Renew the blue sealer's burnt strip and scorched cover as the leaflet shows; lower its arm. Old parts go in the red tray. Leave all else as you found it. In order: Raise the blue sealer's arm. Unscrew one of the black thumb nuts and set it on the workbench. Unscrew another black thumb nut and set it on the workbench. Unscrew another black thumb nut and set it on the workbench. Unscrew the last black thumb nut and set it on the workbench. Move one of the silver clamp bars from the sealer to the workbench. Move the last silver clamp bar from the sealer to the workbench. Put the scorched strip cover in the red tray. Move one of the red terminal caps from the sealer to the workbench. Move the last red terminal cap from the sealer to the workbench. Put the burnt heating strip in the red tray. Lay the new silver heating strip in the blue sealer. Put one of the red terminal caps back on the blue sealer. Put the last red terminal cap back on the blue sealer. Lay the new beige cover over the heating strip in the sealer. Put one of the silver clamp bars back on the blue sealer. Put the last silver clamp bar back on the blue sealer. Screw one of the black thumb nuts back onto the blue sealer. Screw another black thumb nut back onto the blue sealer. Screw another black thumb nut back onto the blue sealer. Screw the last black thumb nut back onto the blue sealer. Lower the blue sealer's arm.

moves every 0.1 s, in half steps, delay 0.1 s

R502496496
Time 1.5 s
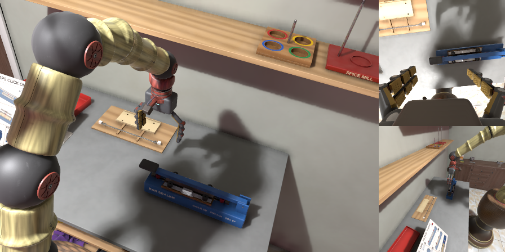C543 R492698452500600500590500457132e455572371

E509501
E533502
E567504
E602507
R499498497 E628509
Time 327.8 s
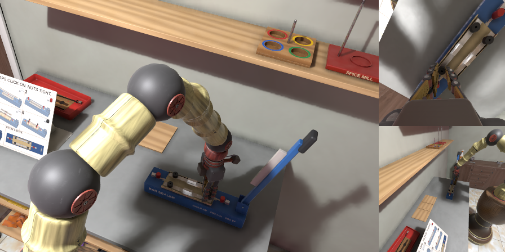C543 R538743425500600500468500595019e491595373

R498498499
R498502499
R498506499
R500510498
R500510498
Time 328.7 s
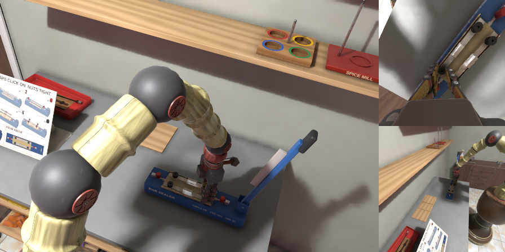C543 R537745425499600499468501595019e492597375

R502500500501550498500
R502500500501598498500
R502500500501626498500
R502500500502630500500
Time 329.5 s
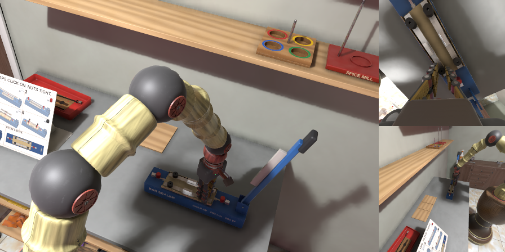C543 R537745425500600500589500545019e492596374

R501500498500630500500
R500500498500630500500
R500500498500630500500
R500500498500630500500
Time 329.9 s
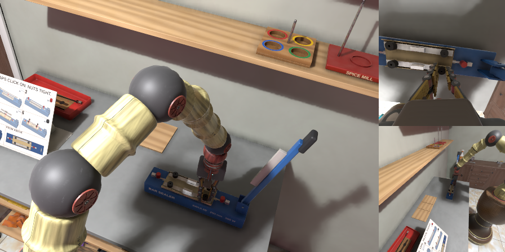C543 R537745425500600500595500470019e492596374

R500500498500630500500
R500500498500630500500
R500500498500630500500
R500500498500630500500
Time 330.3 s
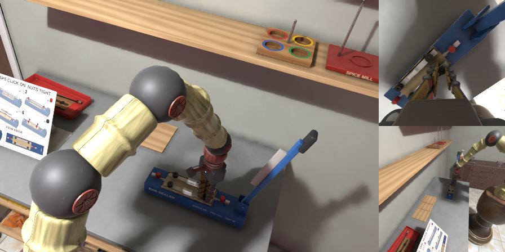C543 R537746425500600500526500403019e492596374

R500500500500630500500
R500500500500630500500
R500500500500630500500
R500500500500630500500
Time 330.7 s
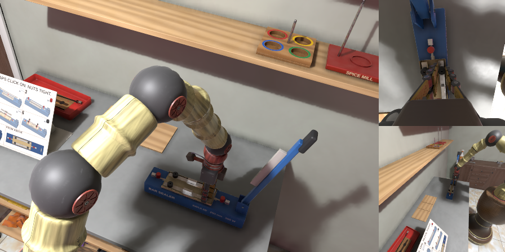C543 R537746425500600500451500413019e492596374

R500500500500630500500
R500500500500630500510
R500500500500620500508
R500500502500602500500
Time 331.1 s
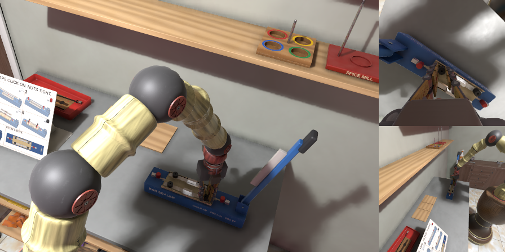C543 R537746425500600500400500493020e492596374

R502498501500562500500
R500496498
R497494495500504500500
hold
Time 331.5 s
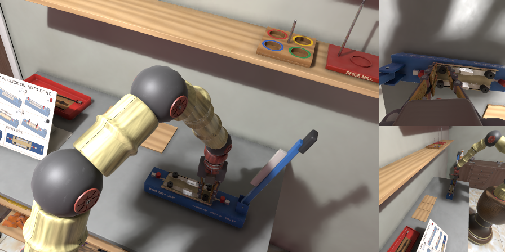C543 R538746425500600500402500520027e492596374

hold
hold
R500498500
hold
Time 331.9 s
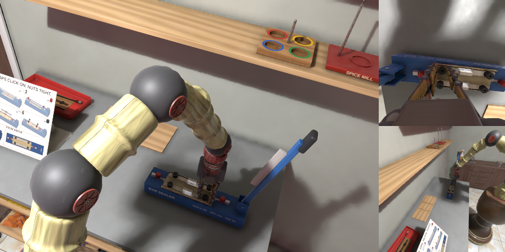C543 R537746425500600500402500521027e492596374

hold
hold
R498496499500450500500
R498496499500400500500
R500496498500374500500
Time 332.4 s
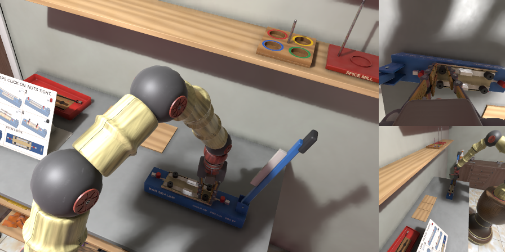C543 R538746425500600500401500510027e492597374

R500496498500372500500
R500498498500372500500
R498498499502370500500
R498498499502372500500
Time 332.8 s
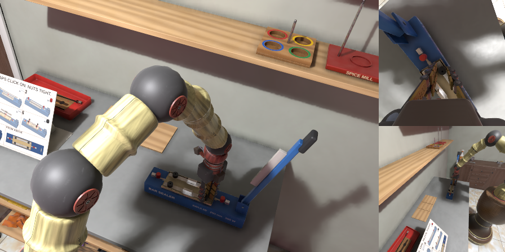C543 R538746425500600500437500422027e492597374

R498496499500372500500
R500496498500372500500
R500496498500370500500
R500496498500370500500
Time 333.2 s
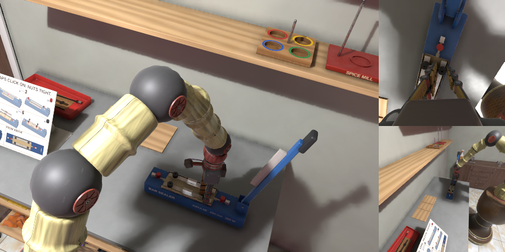C543 R537746425500600500510500400027e492597374

R498496499500370500500
R498496500500372500500
R500498498500372500500
R500498498500372500500
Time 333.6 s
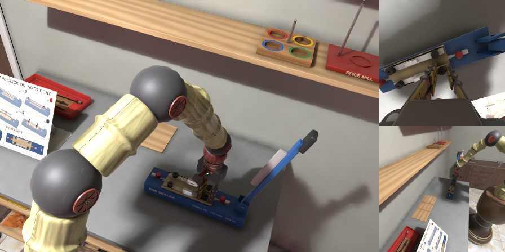C543 R537746425500600500589500455027e492597374

R500498498500372500500
R498496499502372500500
R498496499502370500500
R498496499500370500500
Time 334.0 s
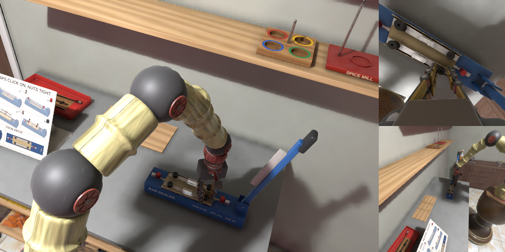C543 R538746425500600500591500541027e492596374

R500496498500372500500
R500496500500372500500
R500498498500374500482
R498498499500382500500
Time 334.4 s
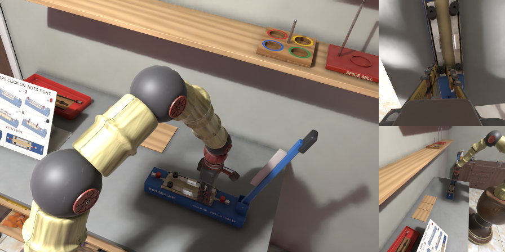C543 R538746425500600500536500593027e492597374

R498498499500400500500
R498496499502438500500
hold
R500496498500496500500
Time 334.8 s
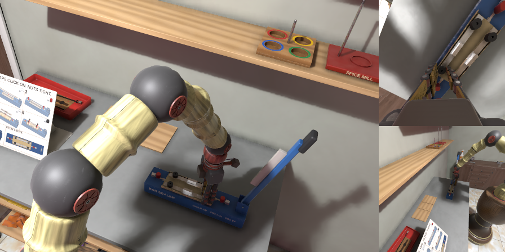C543 R538746425500600500469500595021e492596374

hold
hold
hold
hold
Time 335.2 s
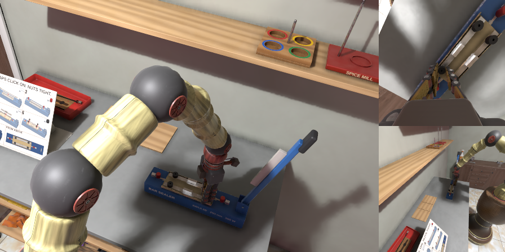C543 R538746425500600500468500595019e492597374

R500496498500550500500
R500496498500600500500
R500496498500626500500
R498496499500628500500
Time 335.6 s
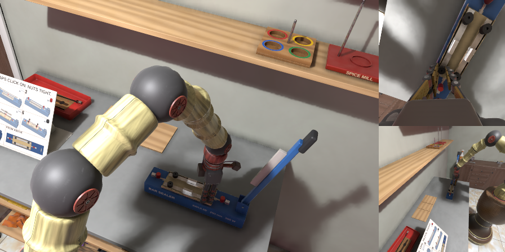C543 R538746425500600500511500599019e492597374

R498496499500628500500
R498496500500630500500
R498496500500628500500
R498496500500628500500
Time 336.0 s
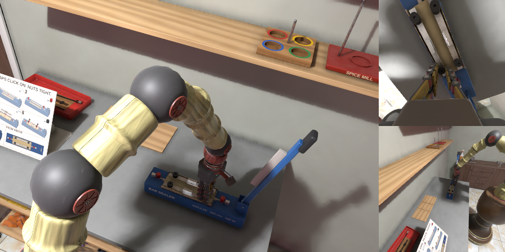C543 R538746425500600500584500554019e492596374

R499496502500628500500
R500496502500630500500
R500496502500630500500
R500496502500630500500
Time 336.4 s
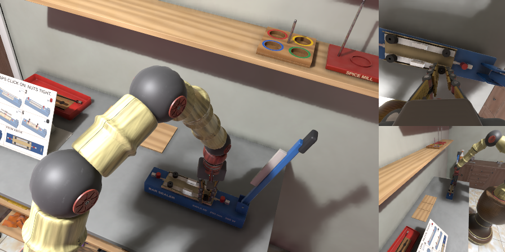C543 R537746425500600500598500480019e492597374

R500496502502628500500
R502496501502628500500
R502496501501630498500
R502496501500630498500
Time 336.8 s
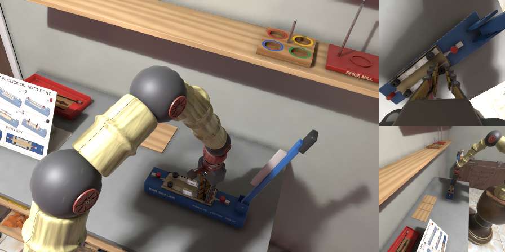C543 R537746425499600500536500407019e492597375

R502496501500630498500
R504496501500628498500
R504496499500628498500
R504496499500628498500
